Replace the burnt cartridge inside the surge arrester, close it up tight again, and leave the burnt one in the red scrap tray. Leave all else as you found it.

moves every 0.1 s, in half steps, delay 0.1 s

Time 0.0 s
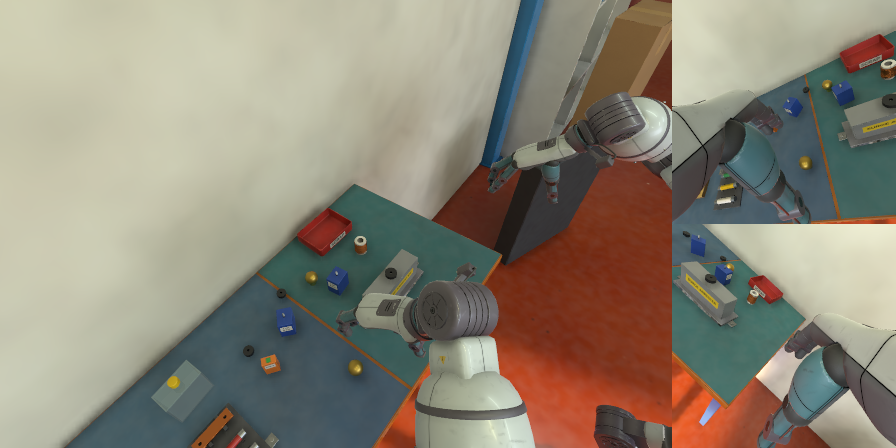C548 R607677426501600501409500542119t521486652i530630654m506630655e718683459 L510677331500600500590500457119t522514652i530370654m506370654e542672215

hold
B505500500
B518500500
B534500500
B547500501
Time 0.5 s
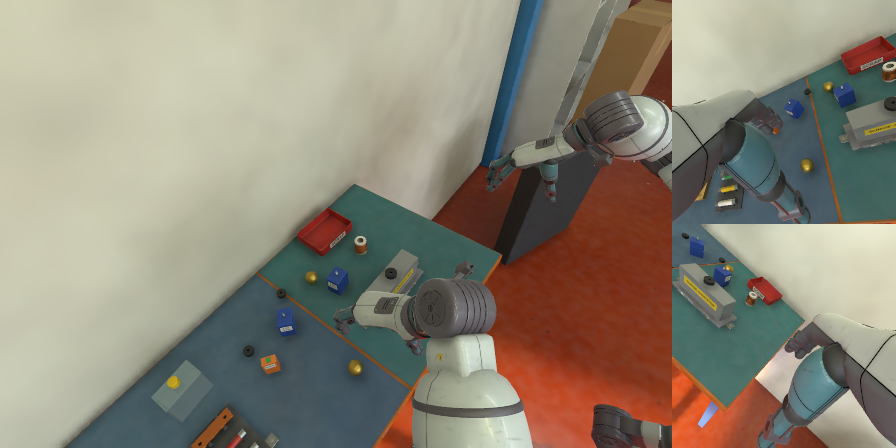C548 R603676428500600501409499542119t521486652i530630654m506630655e712683461 L506676333499600500590501457119t522514652i530370654m506370654e536672218

B553500501
B552500501
B542500500
B527500500
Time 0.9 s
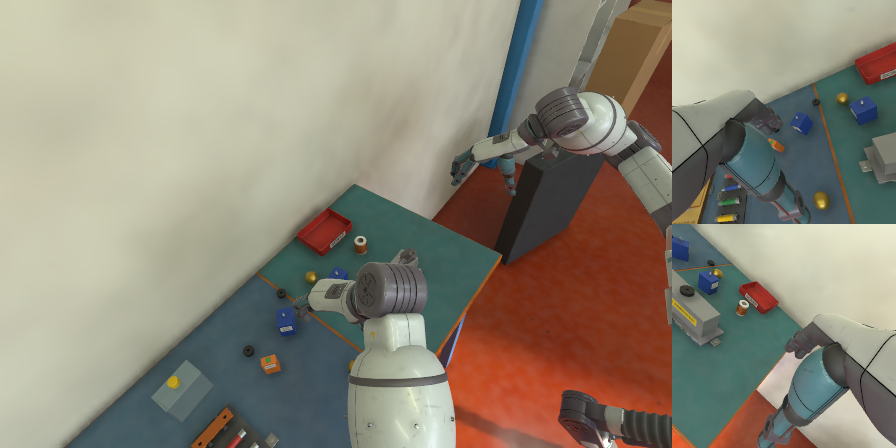C548 R581678437501600501409501542119t521486652i530630654m506630655e692683470 L484678342500600500590499457119t522514652i530370654m506370654e518672226

hold
hold
hold
hold
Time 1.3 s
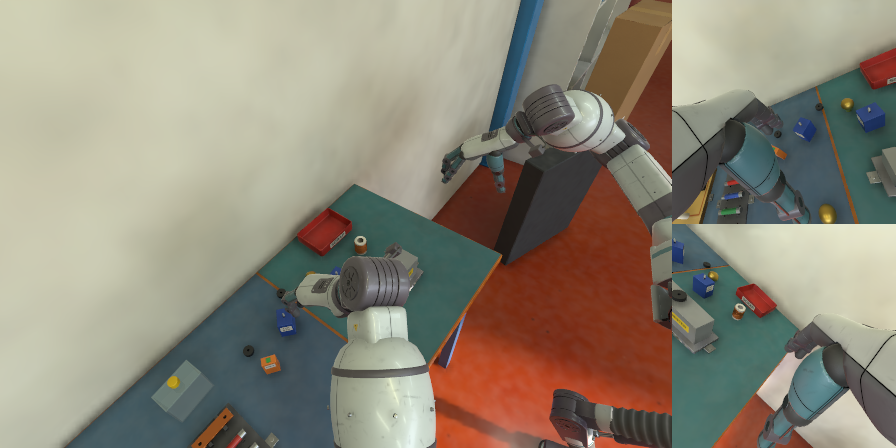C548 R580676438500600501409500542119t521486652i530630654m506630655e690683471 L484677342500600500590500457119t522514652i530370654m506370654e515672227

hold
hold
hold
hold
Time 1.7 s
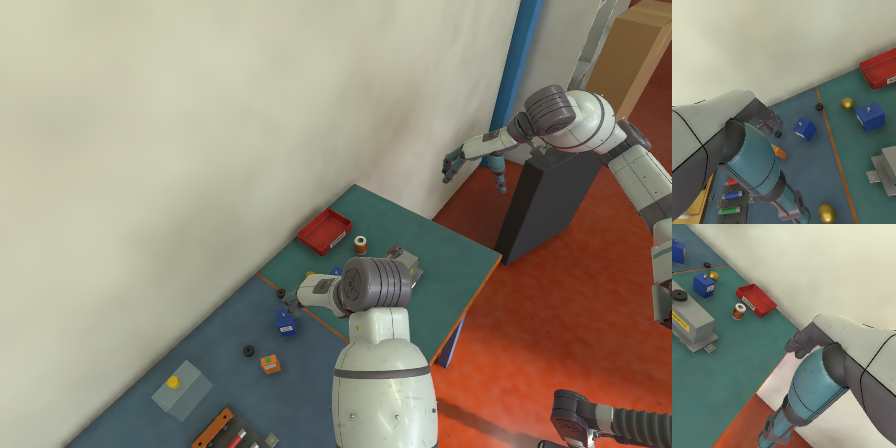C548 R580677438501600501409500542119t521486652i530630654m506630655e690683471 L483678343500600500590500457119t522514652i530370654m506370654e516672227

hold
hold
hold
hold
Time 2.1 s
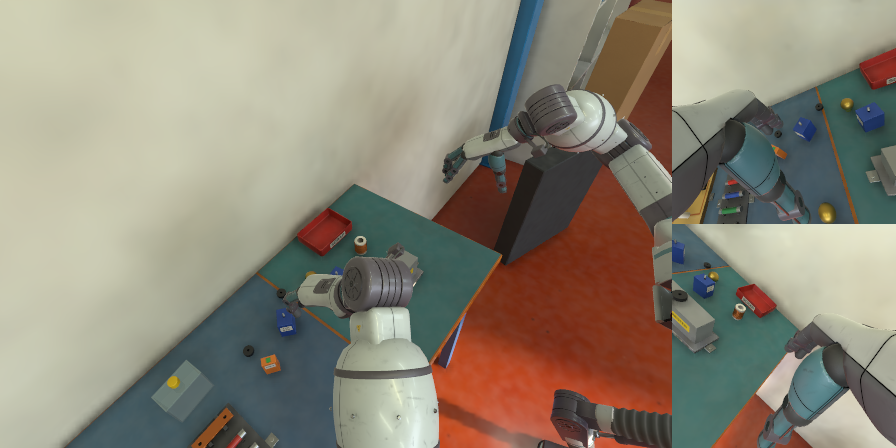C548 R580677438500600501409500542119t521486652i530630654m506630655e690683471 L483677343500600500590500457119t522514652i530370654m506370654e515672227

Ri501500500m501500500
Ri503500500m502500500
Rm503500500
Ri503501500
hold
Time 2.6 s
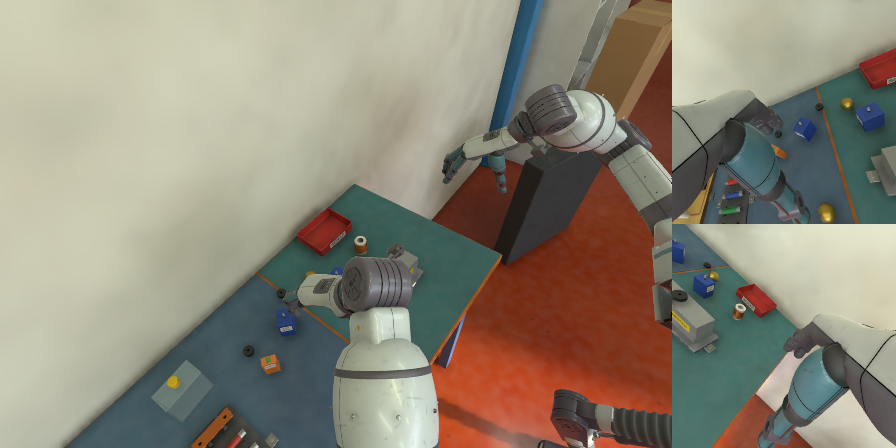C548 R580677438500600501409500542119t521486652i533630654m509630655e690683471 L483677343500600500590500457119t522514652i530370654m506370654e515672227

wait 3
Li499500500m500503500
Li497500500m500524497
Li494500500m501558479
Li493500499m502567450
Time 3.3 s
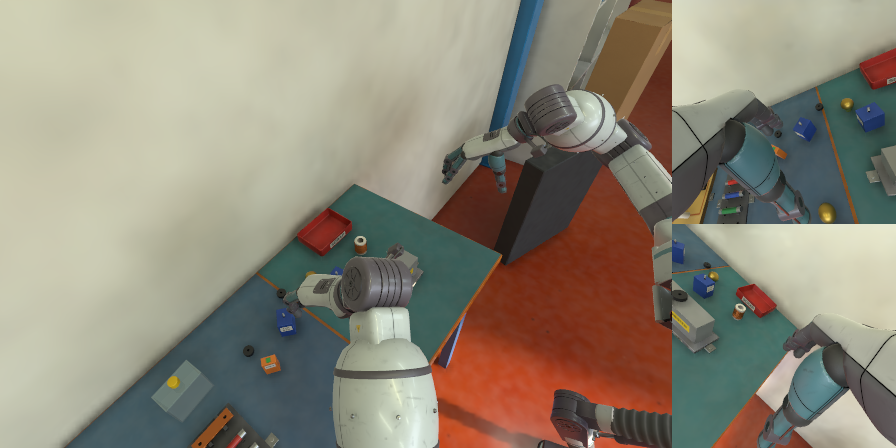C548 R580677438500600501409500542119t521486652i534630654m509630655e690683471 L483677343500600500590500457115t522514652i528371653m506386653e515672227

Lm502547445
Lm502518462
hold
Lm500501495
